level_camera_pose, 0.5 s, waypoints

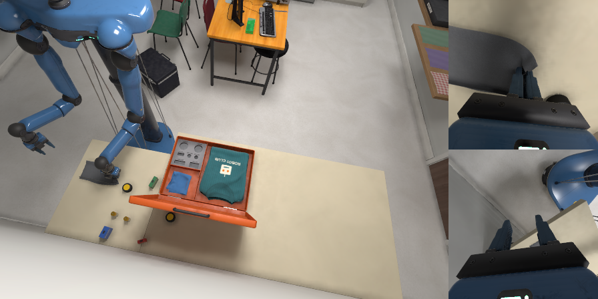R -999 1237 568, 0 100 0, 65 0 76, 50. L -617 1363 449, -5 100 2, 98 5 -18, 9. Base. Camera 1377, 5 90 43, 100 -5 0
R250809392500600500565500576050 L346841362495600502598505482009 B500500500

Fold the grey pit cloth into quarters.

R250809392499600500564500577050 L345839363495600502598505482007 B500499500
